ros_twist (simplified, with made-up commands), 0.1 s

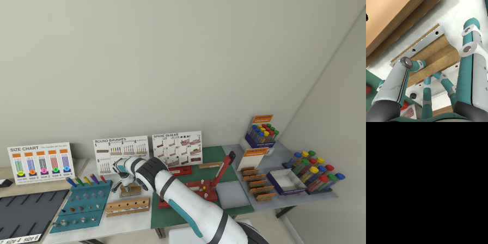R 517 512 40, 0 0 -100, 100 1 0, 21, tips 0 -18 146, 102 -33 139, 10 16 146, -11 16 146, -102 -33 138. Base. Camera 30 181 957, 80 -9 -60, -11 -99 0

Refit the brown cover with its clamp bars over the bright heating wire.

twist: {linear: {x: -0.006, y: 0.002, z: 0.062}, angular: {x: 0.00, y: 0.00, z: 0.00}}
gripper: {position: 0.007}
thumb: {thumb_x: 0.000, thumb_y: 0.000, thumb_z: 0.000}
index: {index_x: -0.029, index_y: 0.003, index_z: 0.019}
middle: {middle_x: 0.000, middle_y: 0.000, middle_z: 0.000}
ring: {ring_x: 0.000, ring_y: 0.000, ring_z: 0.000}
little: {little_x: 0.033, little_y: 0.008, little_z: 0.016}
cmd_vel: {linear: {x: 0.000, y: 0.000}, angular: {z: 0.00}}
